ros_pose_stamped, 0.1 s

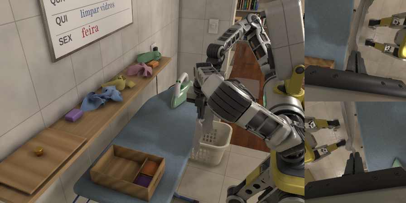R 331 -104 1090, 0 12 -99, 100 -6 0, 2. L 341 71 1090, -1 -14 -99, -100 9 0, 2. Base. Camera 236 941 1653, 30 -81 -50, -94 -33 -2
right_pose: {position: {x: 0.3313, y: -0.1042, z: 1.0901}, orientation: {x: -0.726, y: -0.685, z: -0.042, w: 0.041}}
right_gripper: {position: 0.0019}
left_pose: {position: {x: 0.3407, y: 0.0706, z: 1.0902}, orientation: {x: 0.671, y: -0.738, z: 0.047, w: 0.053}}
left_gripper: {position: 0.0023}
base: {forward: 0.0000, left: 0.0000, turn_left: 0.000}

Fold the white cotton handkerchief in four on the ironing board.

right_pose: {position: {x: 0.3306, y: -0.1044, z: 1.0613}, orientation: {x: -0.726, y: -0.685, z: -0.044, w: 0.042}}
right_gripper: {position: 0.0029}
left_pose: {position: {x: 0.3411, y: 0.0715, z: 1.0614}, orientation: {x: 0.670, y: -0.739, z: 0.045, w: 0.050}}
left_gripper: {position: 0.0046}
